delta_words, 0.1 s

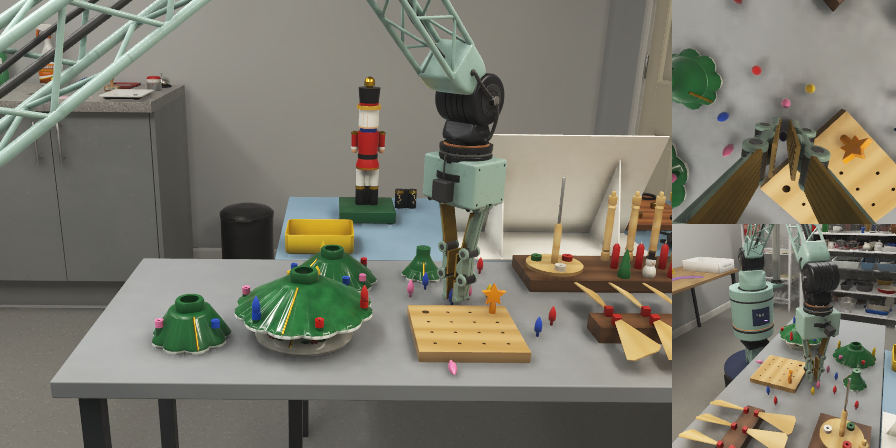R 222 477 1138, 0 100 0, 61 0 -79, 11. Base. Camera 513, 0 30 95, 100 -1 0

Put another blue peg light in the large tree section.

R left 9 up 21 near 2 tipaway 0 close 11 B500500500
